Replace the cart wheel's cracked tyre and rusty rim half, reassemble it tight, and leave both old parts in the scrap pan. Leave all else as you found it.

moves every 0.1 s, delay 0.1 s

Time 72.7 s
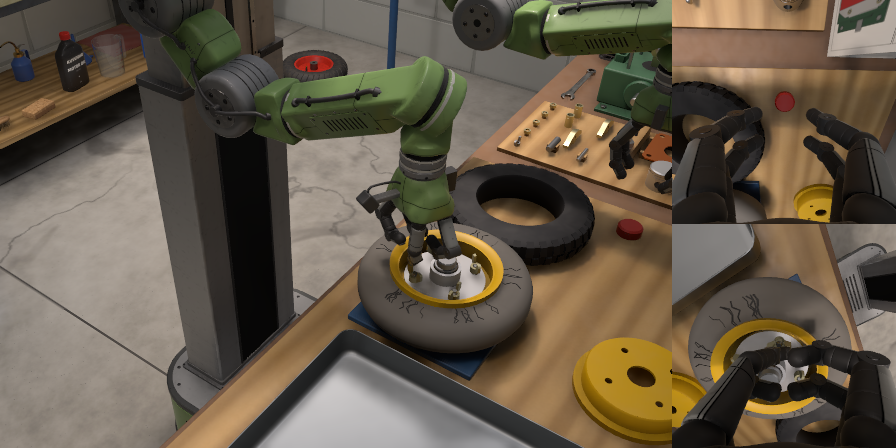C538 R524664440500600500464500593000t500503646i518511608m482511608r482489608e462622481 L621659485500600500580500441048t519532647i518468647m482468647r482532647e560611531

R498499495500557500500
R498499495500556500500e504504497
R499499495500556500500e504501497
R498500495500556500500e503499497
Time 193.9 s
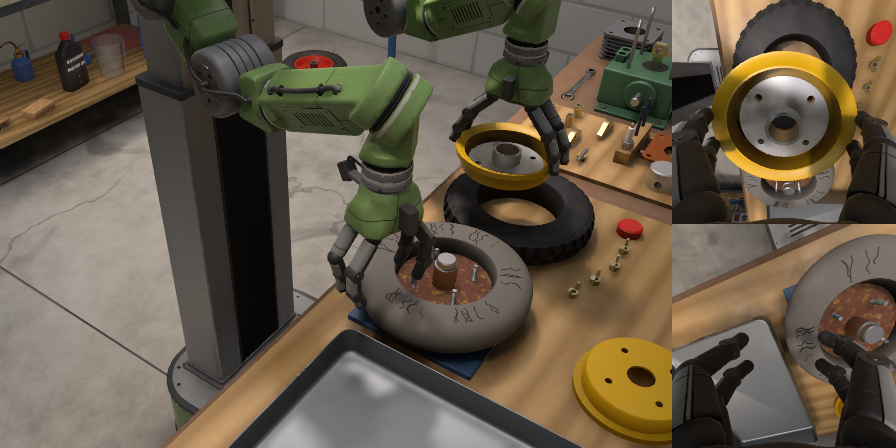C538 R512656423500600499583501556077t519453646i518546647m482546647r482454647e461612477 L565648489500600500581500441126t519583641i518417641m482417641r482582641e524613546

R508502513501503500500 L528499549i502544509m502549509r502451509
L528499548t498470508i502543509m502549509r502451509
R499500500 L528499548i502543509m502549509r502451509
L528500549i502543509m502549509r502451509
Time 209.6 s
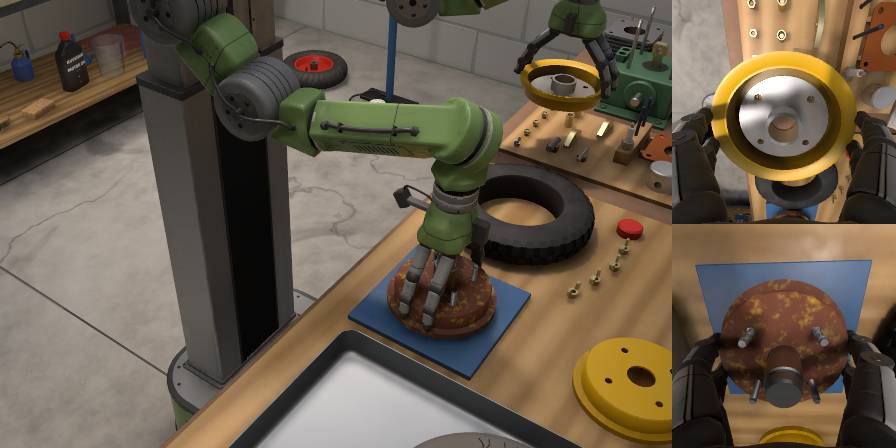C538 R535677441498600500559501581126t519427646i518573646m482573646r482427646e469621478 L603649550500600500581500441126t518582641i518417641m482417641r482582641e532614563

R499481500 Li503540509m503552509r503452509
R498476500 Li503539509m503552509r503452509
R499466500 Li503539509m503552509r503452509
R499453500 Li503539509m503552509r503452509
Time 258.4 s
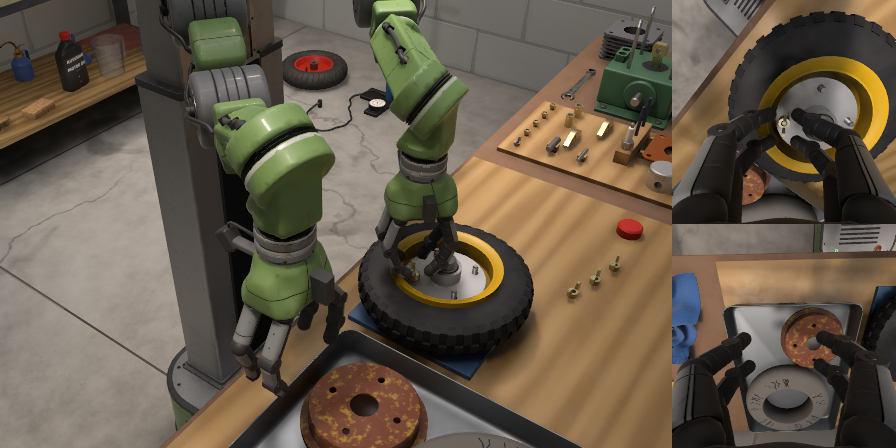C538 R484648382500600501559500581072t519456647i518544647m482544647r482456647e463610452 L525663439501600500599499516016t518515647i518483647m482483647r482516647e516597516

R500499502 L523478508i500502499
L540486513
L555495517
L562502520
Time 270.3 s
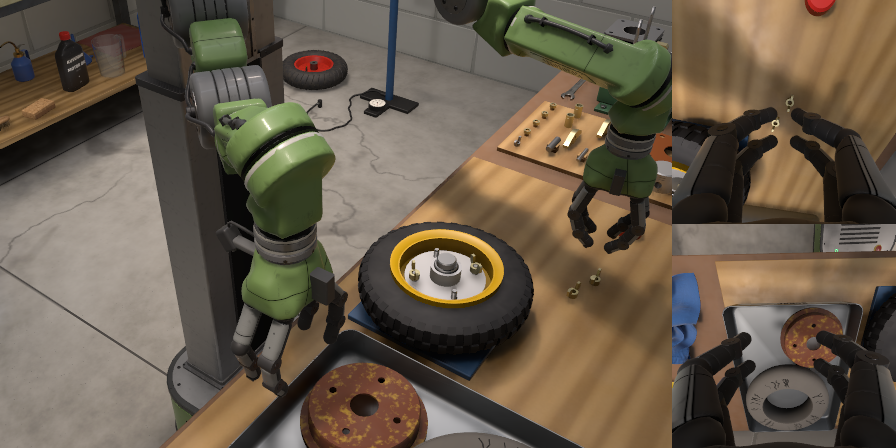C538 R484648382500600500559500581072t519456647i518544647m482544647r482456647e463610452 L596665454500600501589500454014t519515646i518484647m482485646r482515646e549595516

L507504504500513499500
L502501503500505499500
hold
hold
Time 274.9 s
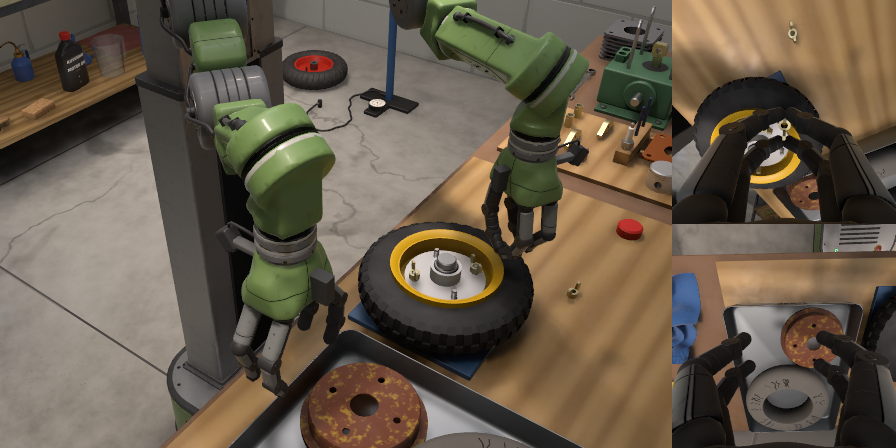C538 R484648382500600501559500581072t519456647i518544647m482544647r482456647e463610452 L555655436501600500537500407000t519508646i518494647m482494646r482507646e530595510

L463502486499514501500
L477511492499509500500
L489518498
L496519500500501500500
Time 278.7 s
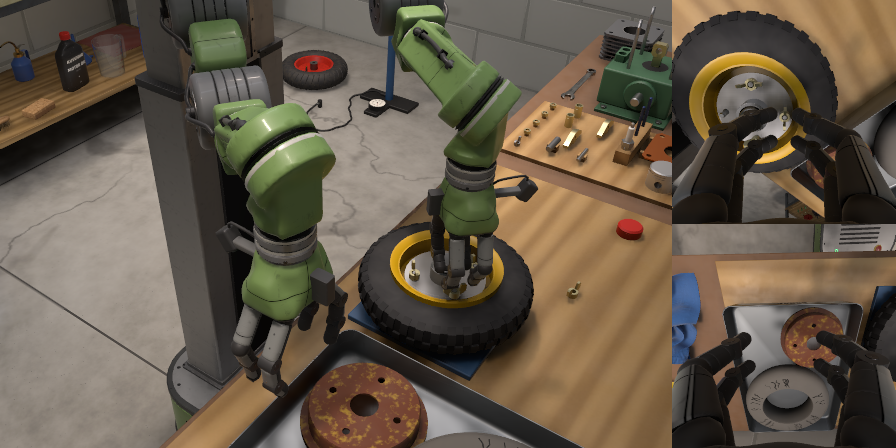C538 R484648382500600500559500581072t519456647i518544647m482544647r482456647e463610452 L538659430500600500516500401015t519516646i518485647m482485646r482516647e522596506

L542490518
L554499522
L561506524
L563510525
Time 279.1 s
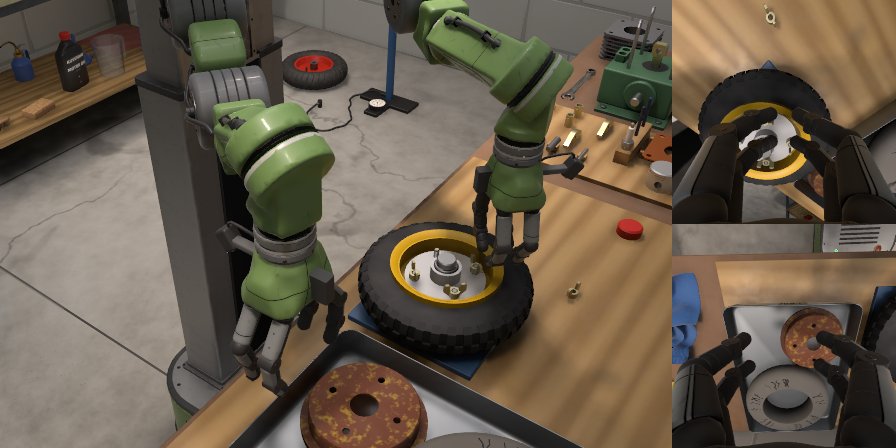C538 R484648382500600500559500581072t519456647i518544647m482544647r482456647e463610452 L556656436500600500516500401015t519516646i518485647m482485646r482515647e529596509

L556512523500490500500
L545513519500472500500
L535514515500460499500
L528514513500459499500
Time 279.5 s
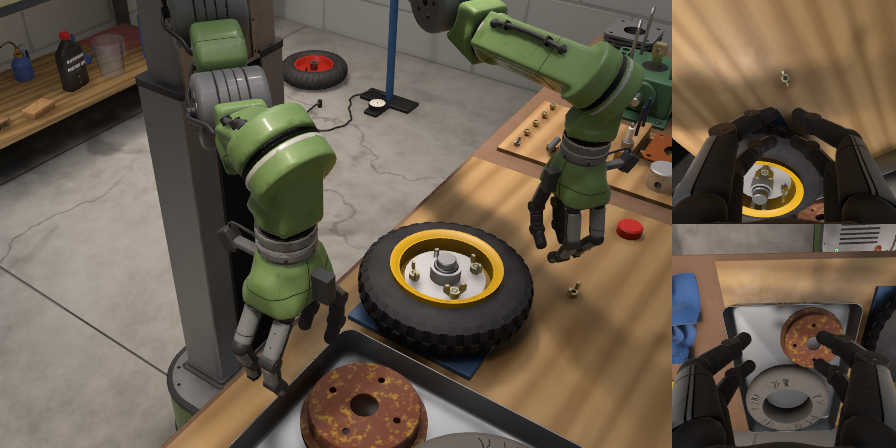C538 R485648382500600500559500581072t519456647i518544647m482544647r482456647e463610452 L577662444499600500539501408015t519516646i518485647m482485646r482515647e540597512

L523512510500465499500
L517509508500474499500
L511505505499484499500
L504502503499493500500
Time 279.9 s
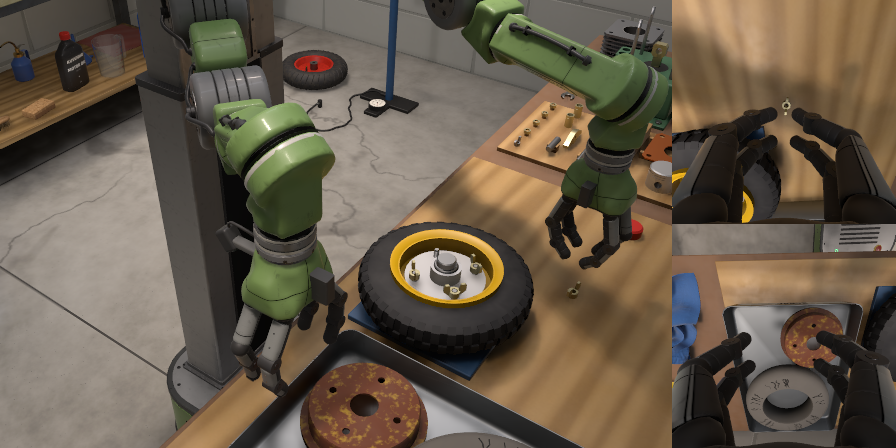C538 R484648382500600500559500581072t519456647i518544647m482544647r482456647e463610452 L586667447500600501575501434015t519516646i518485647m482485646r482515647e545595512

hold
hold
L499499502
hold
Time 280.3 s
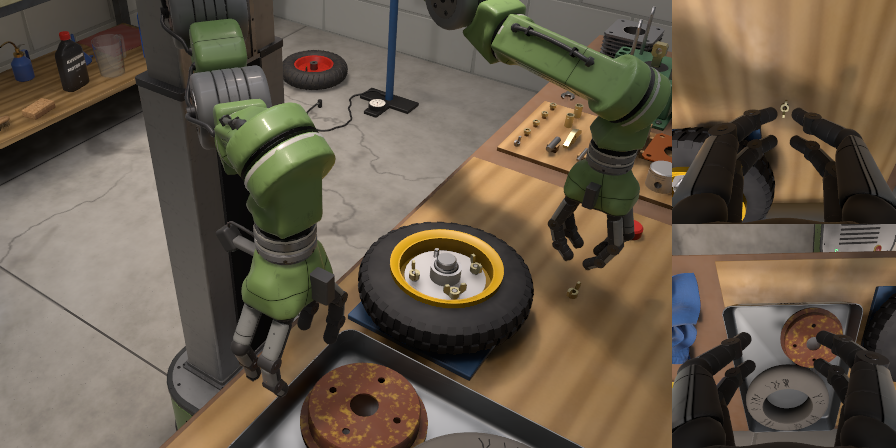C538 R484648382500600500559500581072t519456647i518544647m482544647r482456647e463610452 L587667448500600500578500437015t519516646i518485647m482485646r482515647e545595513

hold
hold
L500508501500503500500m500499500r500501500
L500518501500507500500
L500525501500510500500
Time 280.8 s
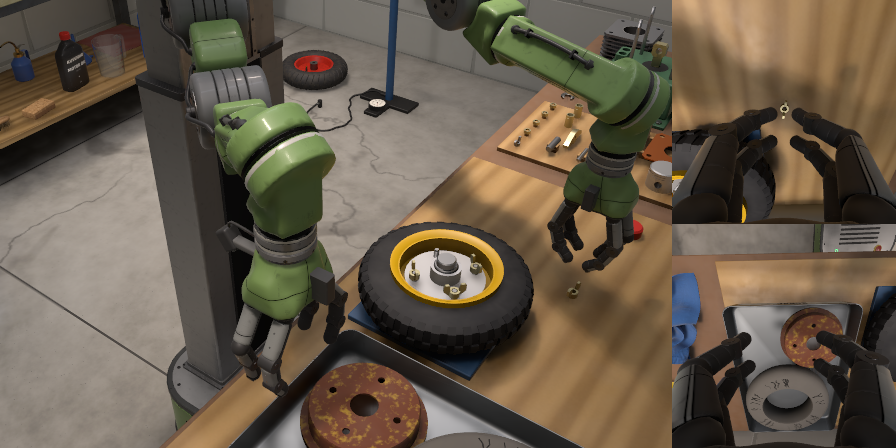C538 R484648382500600500559500581072t519456647i518544647m482544647r482456647e463610452 L587669448500600500576500435015t519516646i518485647m482485646r482516647e546596512

L499525501500510499500
L499522501500507499500
L499518502
L500514502
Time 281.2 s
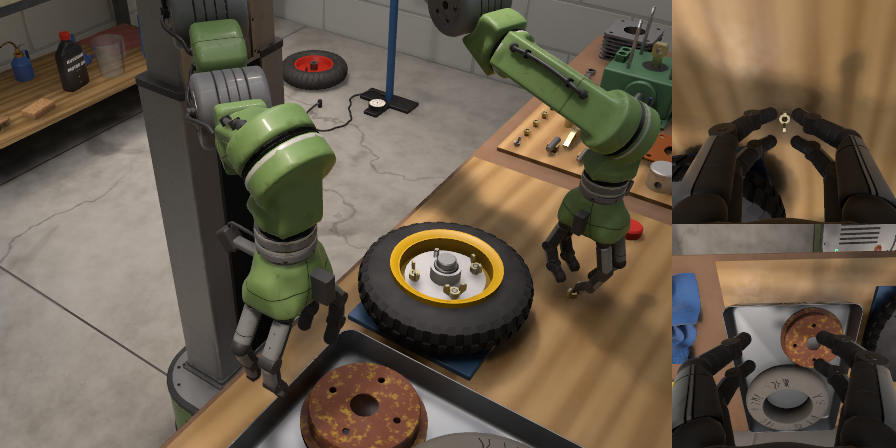C538 R484648382500600500559500581072t519456647i518544647m482544647r482456647e463610452 L587679447500600501568500426015t519516646i518485647m482484646r482516647e546597511

L500512502
L500506501
hold
L499499502
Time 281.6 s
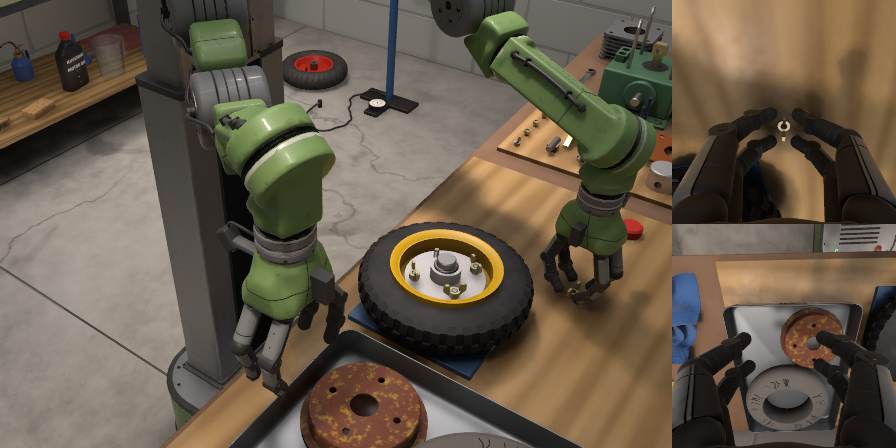C538 R484648382500600500559500581072t519456647i518544647m482544647r482456647e463610452 L587684447500600500568500426015t519516646i518485647m482484646r482516647e547597509

hold
hold
hold
Lt500496500i500506500m500505500r500495500
hold
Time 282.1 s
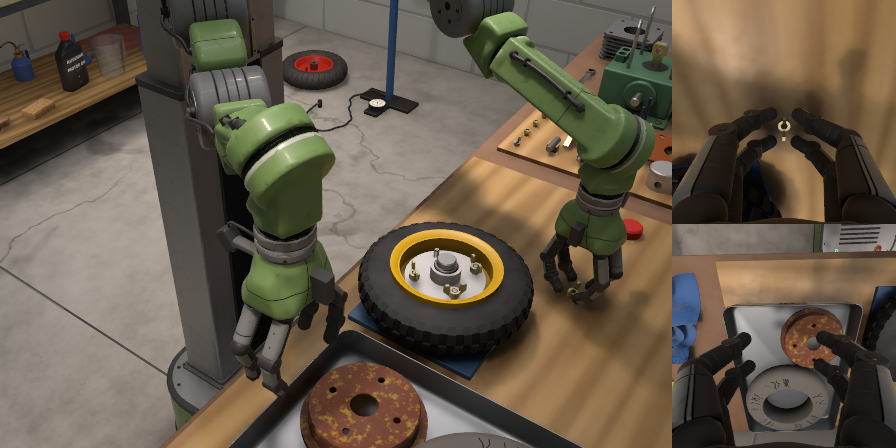C538 R484648382500600500559500581072t519456647i518544647m482544647r482456647e463610452 L587684447500600500568500426015t519516646i518485647m482484646r482516647e547597510

Lt500496500i500506499r500495500
Lt500496500i500506499m500505500r500495500
Lt500496500i500506500m500505500r500495500
Lt500496500m500505500r500495500
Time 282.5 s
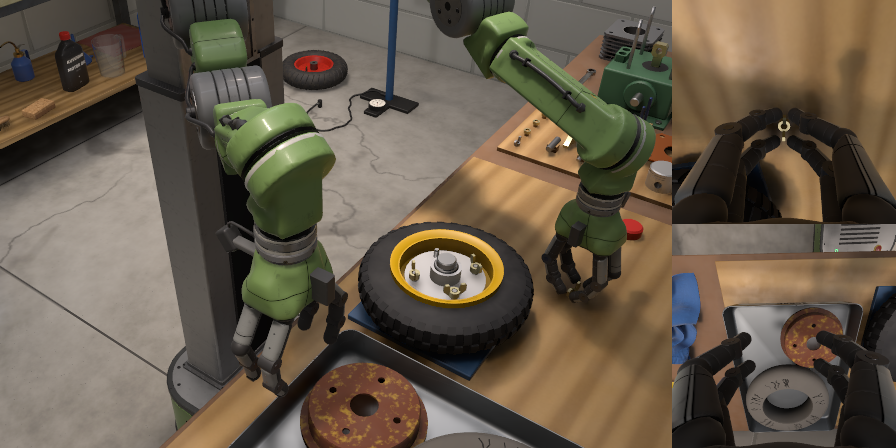C538 R484648382500600500559500581072t519456647i518544647m482544647r482456647e463610452 L587684447500600500568500426004t519511646i518491646m482489647r482511647e547597510

Lt500495500m500505500r500495500
Lt500497499i500505498m500504498r500495498
Lt500494497i500511494m500511495r500489495
Lt500490494i500517490m500516491r500483491
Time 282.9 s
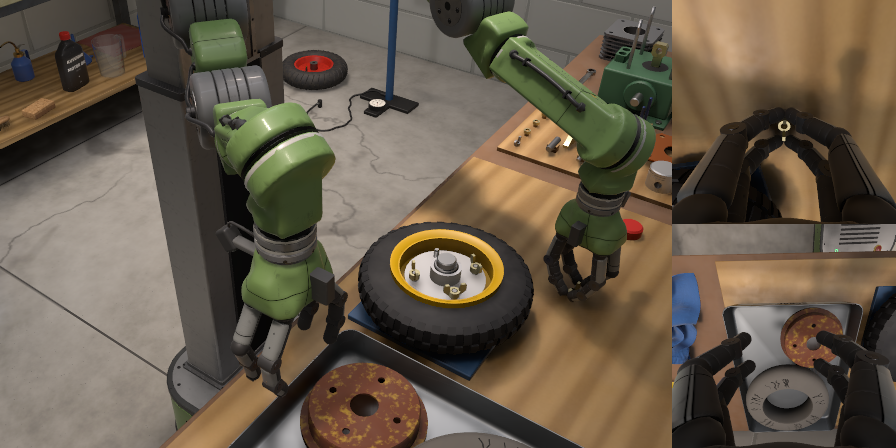C538 R484648382500600500559500581072t519456647i518544647m482544647r482456647e463610452 L587683447500600500568500426000t519508647i518493648m482492647r482508648e547597510

Lm500516491
Li500513493m500516491
L499495502i500513493m500516492
L499490502r500485492
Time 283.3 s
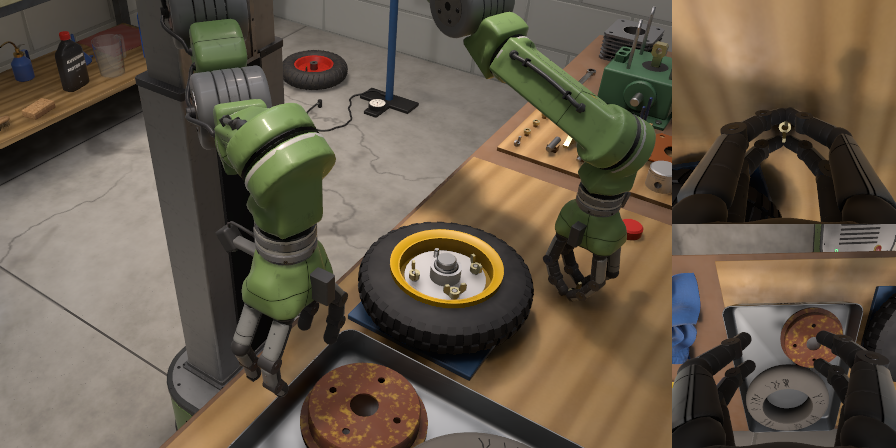C538 R484648382500600500559500581072t519456647i518544647m482544647r482456647e463610452 L587684447500600500568500426000t519507646i518497645m482493646r482507646e547597510

L499481501
L499472502
L498461502
L493451502
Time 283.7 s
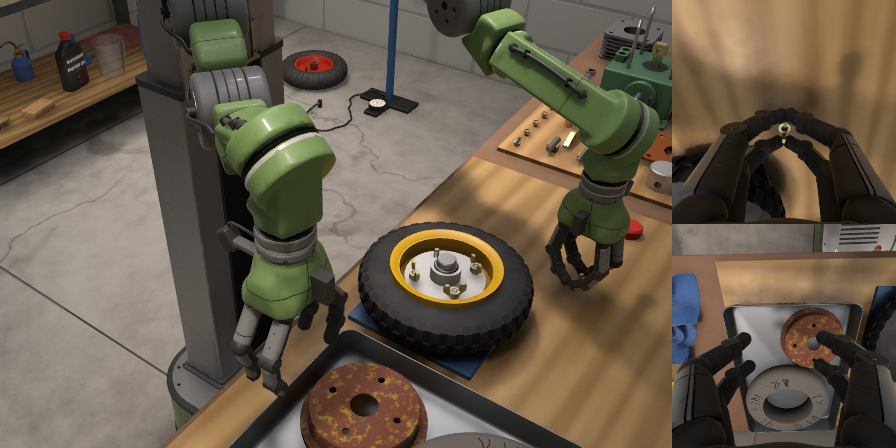C538 R484648382500600501559500581072t519456647i518544647m482544647r482456647e463610452 L587677447501600500568500426000t519507646i518497645m482493646r482507646e546597511

L479452503500505501500
L459464504500513501500
L443480506501520501500
L436488506501522500500e467514514
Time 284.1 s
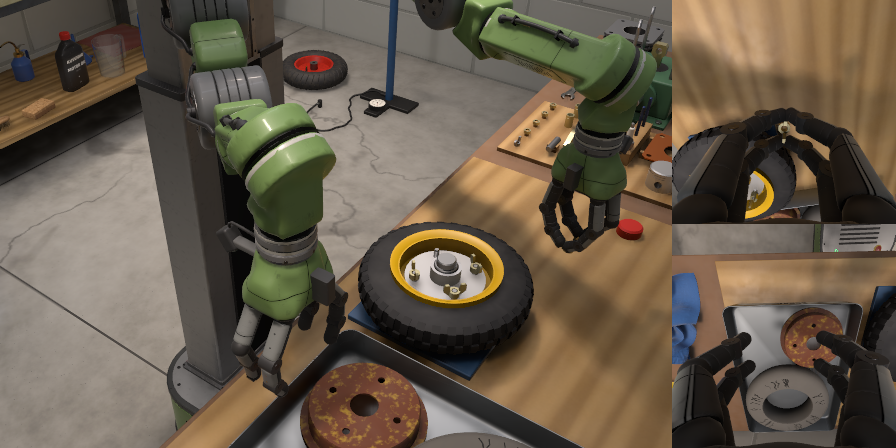C538 R485648382500600501559500581072t519456647i518544647m482544647r482456647e463610452 L579659448500600499562499421000t519507646i518497645m482493646r482507646e540597516

L434493506501522500500e468515514
L434494506500521501500
L439495506501520501500t499498498i500504498m500507497r500493497
L446496505501518501500t499500499i500500499m500504498r500496498
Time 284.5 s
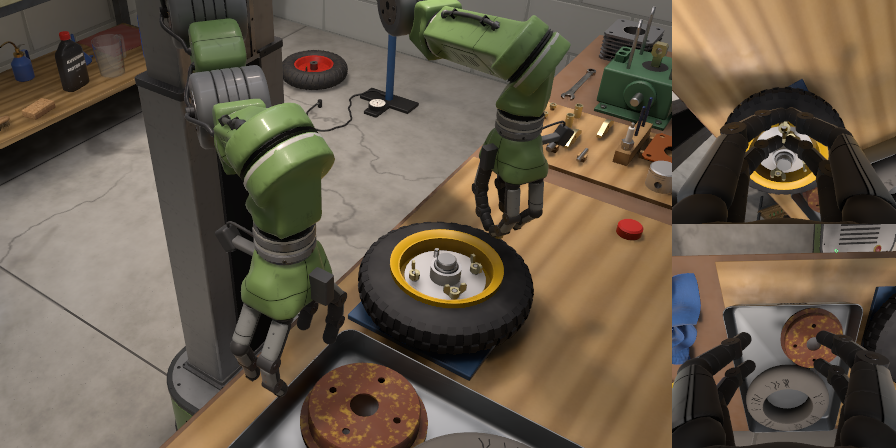C538 R484648382500600501559499581072t519456647i518544647m482544647r482456647e463610452 L553655450501600499536499407000t519507646i518497645m482493646r482507646e526603523

L458502504501514501500
L472512503500509501500
L485519502500504501500
L494520501t500499500i500502500
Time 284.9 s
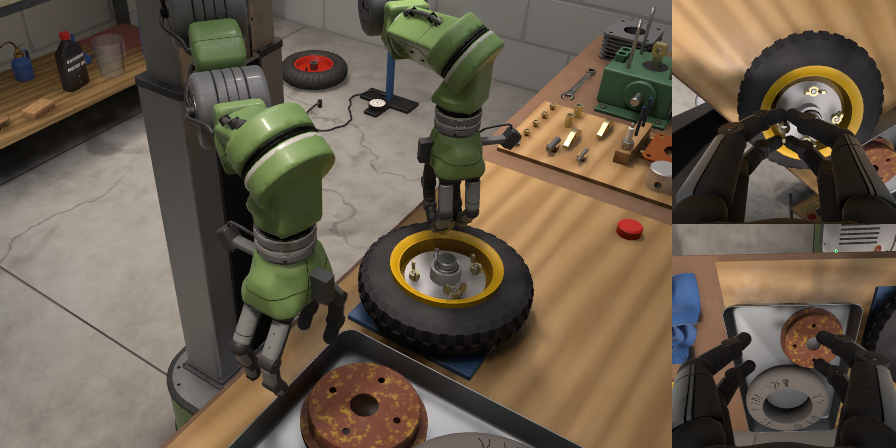C538 R484648382500600501559500581072t519456647i518544647m482544647r482456647e463610452 L536656452501600500517500401000t518509645i518495645m482492646r482508646e519605527

L499515501m500505499
hold
Lt500494498i500508497m500510496r500490496
L499499502t500490495i500514493m500516492r500484492
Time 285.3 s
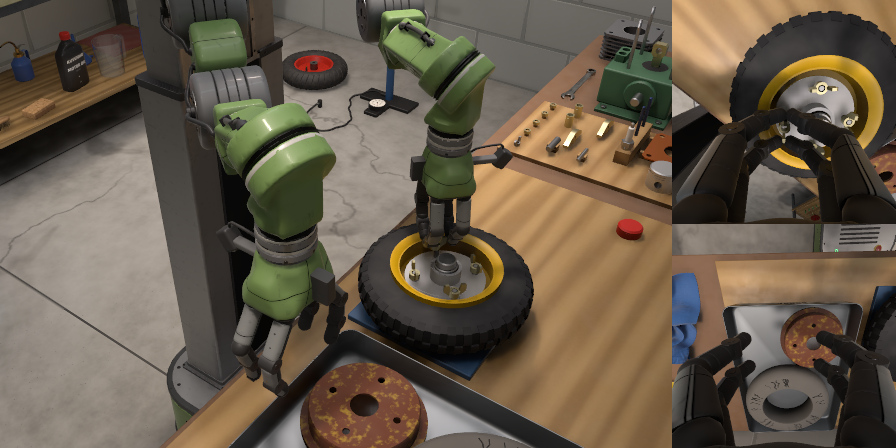C538 R485648382500600501559500581072t519456647i518544647m482544647r482456647e463610452 L534663452500600500516500401000t518509646i518495645m482492647r482508646e519608527

Lt500493497i500510495m500512494r500487494
Li500507497m500511495r500489495
hold
Lt500496499i500506498m500508497r500491497
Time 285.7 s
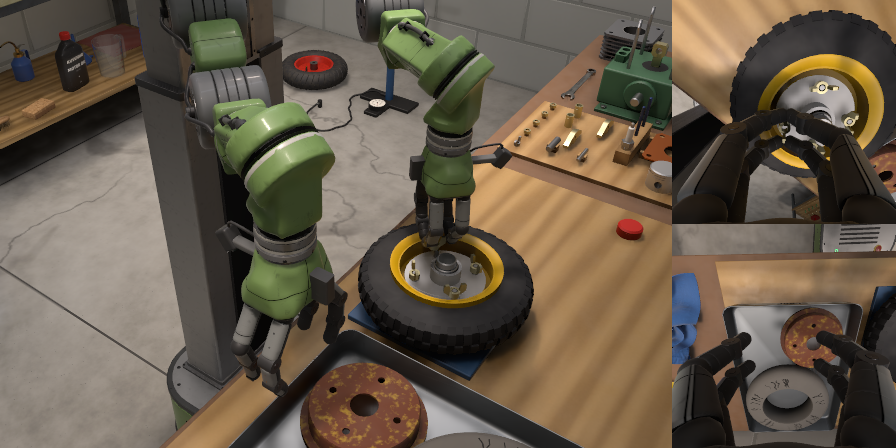C538 R484648382500600500559500581072t519456647i518544647m482544647r482456647e463610452 L534663452500600500516500401000t518507645i518497645m482493646r482508646e518608527

Li500505498m500507497r500492497
Lt500495498i500507497m500509496r500490496
Lt500493497i500509496m500511495r500489495
L501500502t500491496i500511494m500513494r500486493
L502501502t500490495i500514493m500515492r500484492
